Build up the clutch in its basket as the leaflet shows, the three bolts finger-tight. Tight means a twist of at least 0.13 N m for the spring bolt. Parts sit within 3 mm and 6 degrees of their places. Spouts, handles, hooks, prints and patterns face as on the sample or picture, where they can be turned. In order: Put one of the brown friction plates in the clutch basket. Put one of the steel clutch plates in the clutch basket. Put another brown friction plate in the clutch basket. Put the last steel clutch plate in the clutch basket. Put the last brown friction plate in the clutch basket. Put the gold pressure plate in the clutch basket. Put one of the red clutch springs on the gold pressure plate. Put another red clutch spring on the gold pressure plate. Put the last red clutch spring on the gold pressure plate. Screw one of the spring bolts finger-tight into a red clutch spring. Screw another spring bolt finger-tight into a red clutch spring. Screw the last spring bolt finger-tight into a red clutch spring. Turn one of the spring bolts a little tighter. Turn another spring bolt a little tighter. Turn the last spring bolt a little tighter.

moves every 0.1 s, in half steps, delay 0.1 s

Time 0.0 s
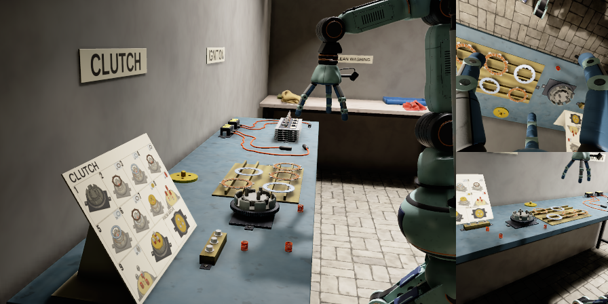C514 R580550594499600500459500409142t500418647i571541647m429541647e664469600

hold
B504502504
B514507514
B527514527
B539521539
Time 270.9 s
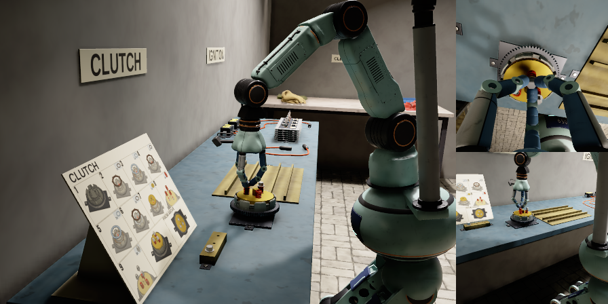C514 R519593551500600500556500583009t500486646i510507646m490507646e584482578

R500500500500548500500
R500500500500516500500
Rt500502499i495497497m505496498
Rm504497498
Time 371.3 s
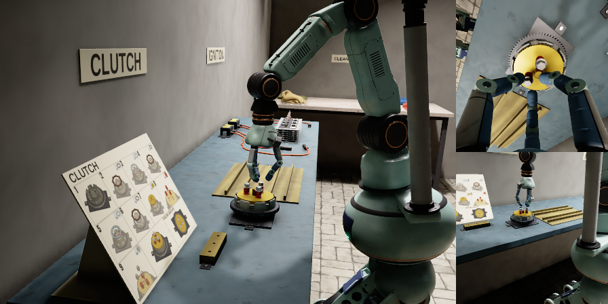C514 R528589551500600499400500509026t500479647i519511647m482511647e591474578

R501500504500462500500
R501500506500464500500
R501500504500462500500
R501500504500462500500
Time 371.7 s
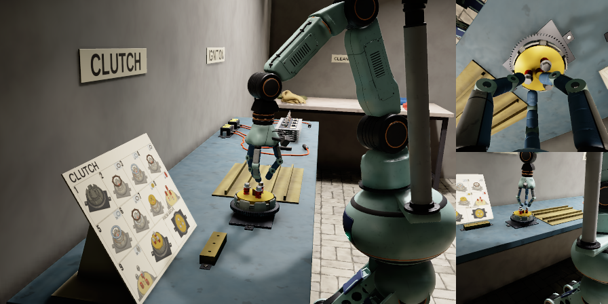C514 R528589552500600500402500480026t500479647i519511647m482511647e591474578

R501500504500462500500
R501500504500462500500
R503500507500464500500
R503502507500464498500
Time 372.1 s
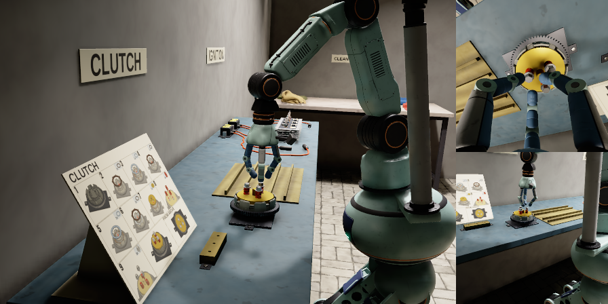C514 R529589553500600500410500455026t500479647i519511647m482511647e592474578

R501502504500466498500
R500502502500470500500
R500502500500480500500
hold
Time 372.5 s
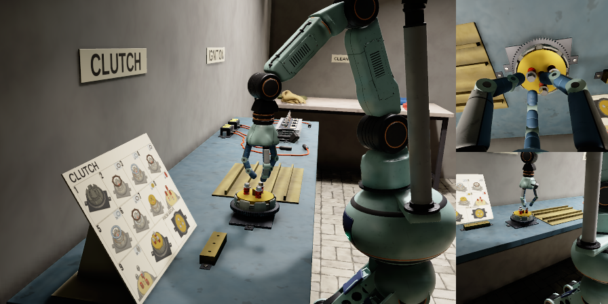C514 R529589554501600500426500433026t500479647i519511647m482511647e591474579

R500500500
hold
hold
R500500500500494500500
R500502500500488500500
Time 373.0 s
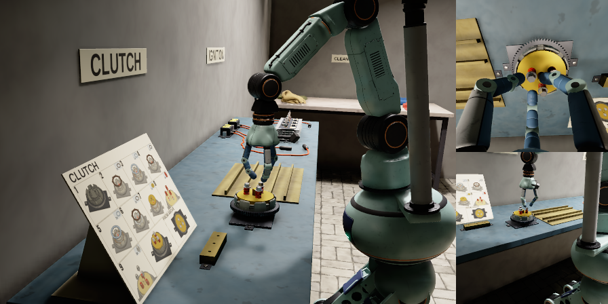C514 R529590554501600500427501432026t500479647i519511647m482511647e591474579

R500502500500490500500
hold
hold
R500508500500486502500
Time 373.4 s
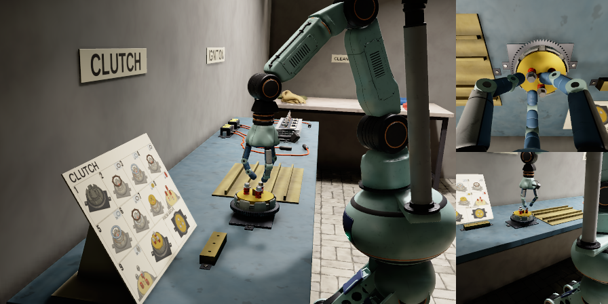C514 R529590554501600500431501427026t500479647i519511647m482511647e591474578

R500516502500472502500
R500520502500478502500
R500522502500490500500
R500514500500496500500
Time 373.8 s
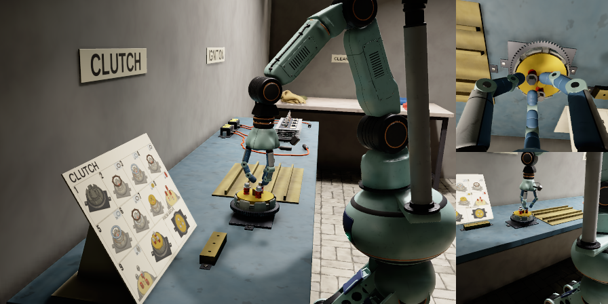C514 R529593554500600500442500419026t500479647i519511647m482511647e590475578

R500504500
hold
hold
Rt500505500i495497500m504497500
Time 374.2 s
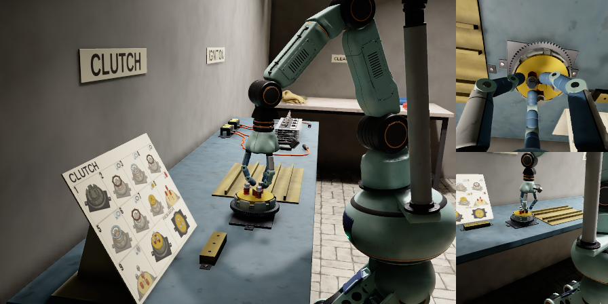C514 R529594554500600500443500418026t500479647i519511647m482511647e589475578

hold
Rt500505500i495497500m504497500
Rt500505500i495497500m505497500
Rt500505500i495497500m505497500
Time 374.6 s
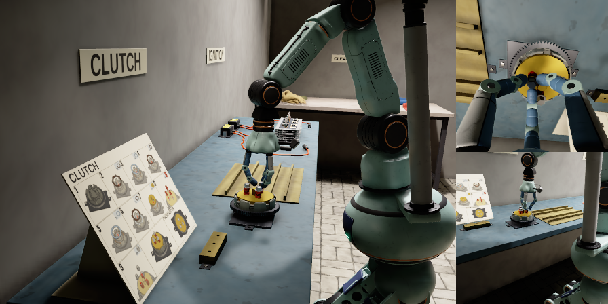C514 R529594554500600500443500418016t500484647i514508647m486508647e589475578

Rt500505500i495497500m505497500
Rt500501499i498499499m501499499
Rt500513493i483491489m516490489
R500502500t500524484i470483475m529483475
Rt500532477i463478463m537478464
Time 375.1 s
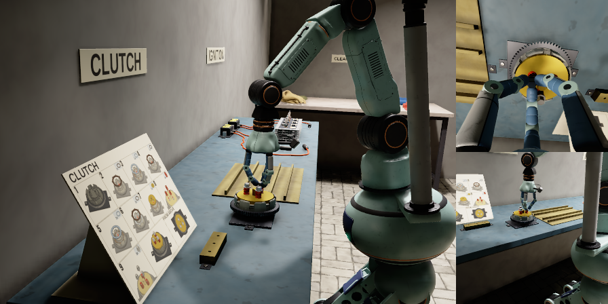C514 R529594554500600500443500418009t500487647i511506647m489506647e589475578

Ri464479465m536479465
Rt500530478
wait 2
R500500500502512500500
R500500500502536500500
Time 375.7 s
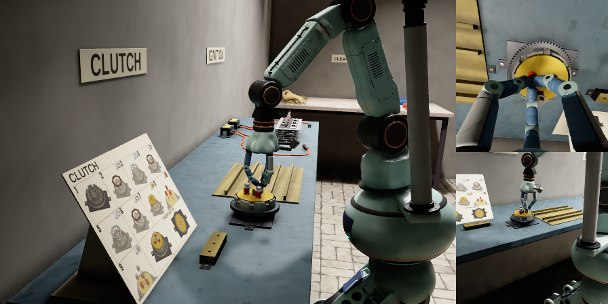C514 R529594554499600500440499420007t500488646i510506646m490506646e589475578

R500502500500554500500
R498502500500560498500
R498502500502546499500
R500502500502522500500
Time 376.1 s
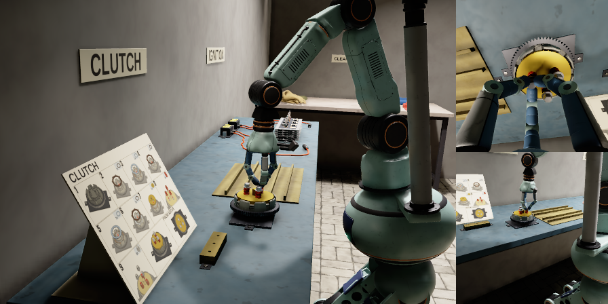C514 R529594554499600500414499449007t500488646i510505646m490506646e589475578

R500502500500506500500
hold
hold
R500502500502524499500
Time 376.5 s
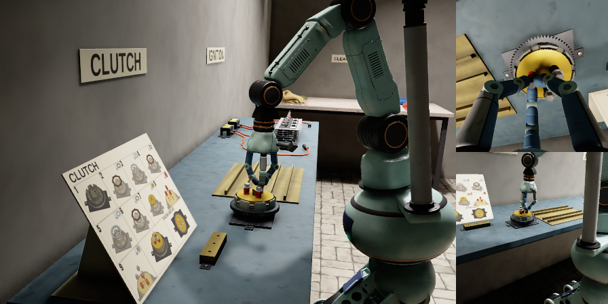C514 R529594554499600500413499451007t500488646i510505646m490506646e589475578

R498502500502548499500
R498502500500556498500
R500502500500552500500
R500502500502534500500
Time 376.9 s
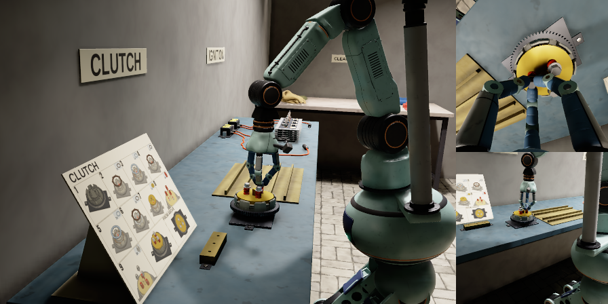C514 R529594554499600500402499482007t500488646i511505646m490507646e589475578

hold
R498502500500502498500t500530479i462481465
hold
hold
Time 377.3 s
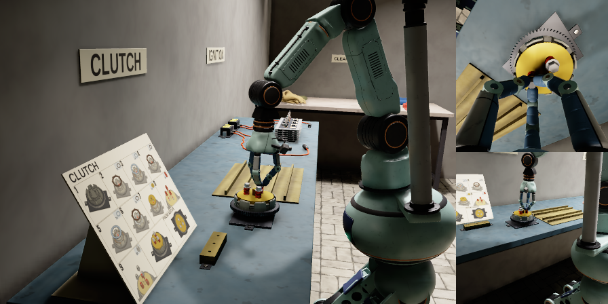C514 R529594554499600500400499492007t500488646i511505646m491507646e589475578

R498502500502524499500
R498502500502548499500
R498502500500558498500
R498502500500554500500
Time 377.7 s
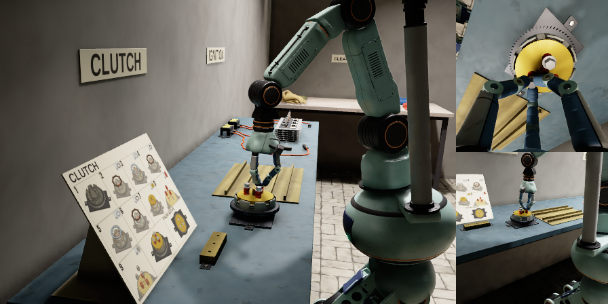C514 R529594554500600500401500515007t500488646i511504646m491507646e589475578

R498502500502532500500i461482465m534477466
R499502498502512499500
hold
hold
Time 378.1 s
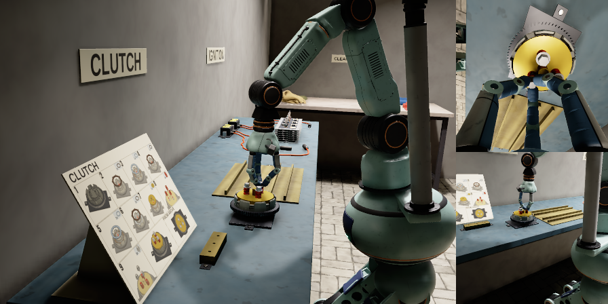C514 R529594554499600500406499535007t500488646i511504646m491507646e589475578

R498502500500524498500
R498502500500544498500i461483464m533476465
R498502500500534500500
hold
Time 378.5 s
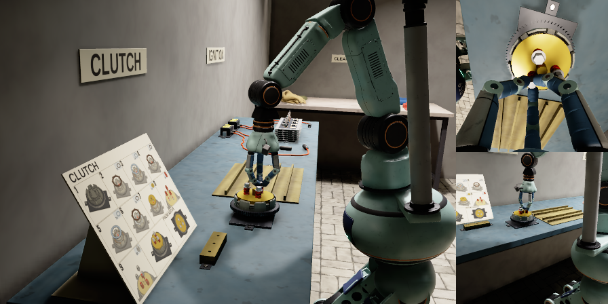C514 R529594554500600500415500552007t500488646i511504646m491507646e589475578

hold
hold
R498502500500524498500
R498502500500544498500i460484464m533475465
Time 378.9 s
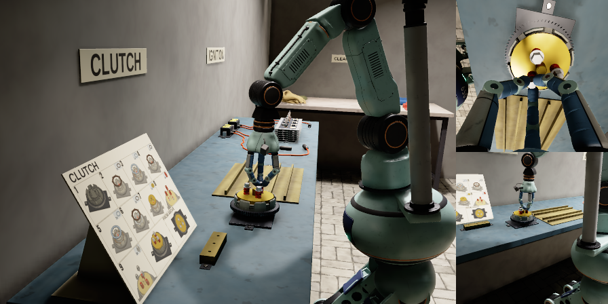C514 R529595554499600500417499556007t500488646i511504646m491507646e589475578

R498502500500534498500
R498502500500514498500
hold
hold
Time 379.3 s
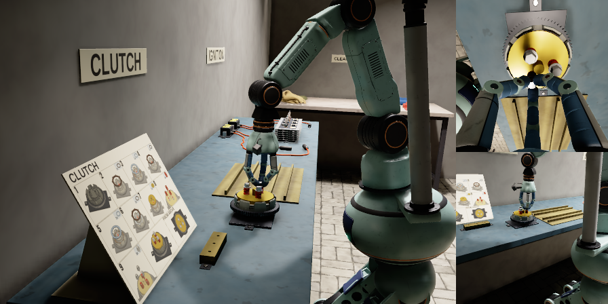C514 R529595554499600500429499571007t500488646i511504646m491507646e589475578

R498502500500526498500t501530479i460485464m532474465
R498502500500546498500
R498502500500534498500
hold
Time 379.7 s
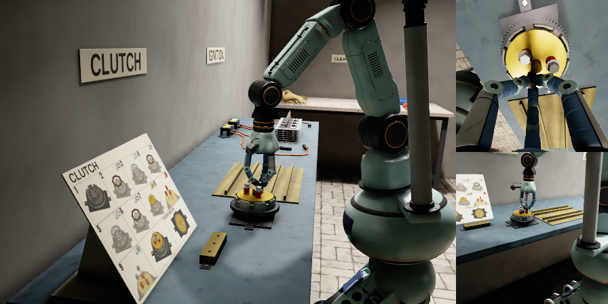C514 R529595554500600501446499584007t500488646i511504646m491508646e589475578

hold
R498502500500520500500t501530479i459486464m532472465
R498502500500536500500
R498502500499528498500
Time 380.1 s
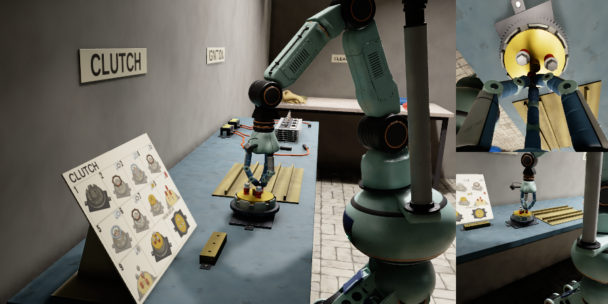C514 R529594554499600501458499591008t500488646i512503646m492508646e589475578

R496502499499512498500t501530479i458488463m531471465
hold
R498502501t501530479m531469464
R498502501500504500500
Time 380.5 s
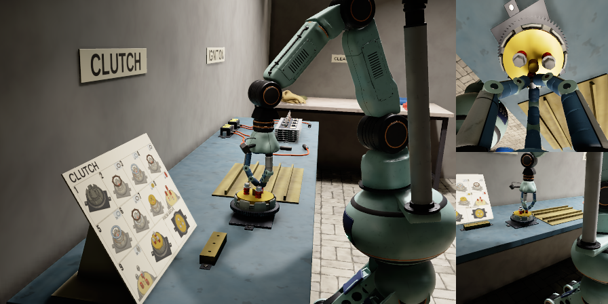C514 R529594554500600501462499592008t500488646i512503646m491509646e589475578

R498502501500520500500t501530479i458489464
R498502501498536500500
R500502502498528500500t501530479i458490464m531468463
Rt501529479i460491465
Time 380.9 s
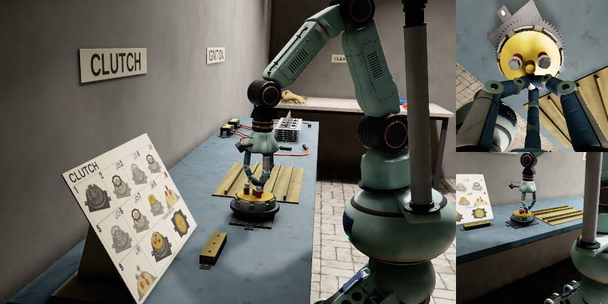C514 R528594554500600501477499597007t500489646i509502645m489509647e588475578

Rt501529479i461492466
hold
Rt501523486i468491474m529474471
Rt500508496i489497494m510490494
Rt500499500i501501500m499500500
Rt500497500i503502500m497501500
R504502501t500495500i504503500m495502500
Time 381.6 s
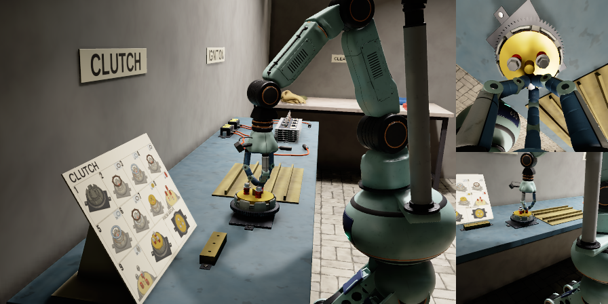C514 R528594554500600501479499598008t500488646i510502646m490510647e588475578

Rt500492500i508508500m492502500
Rt500492500i508509500m493501500
Rt500496501i506507501m496500500
R500500500500498500500i502503501m499499500
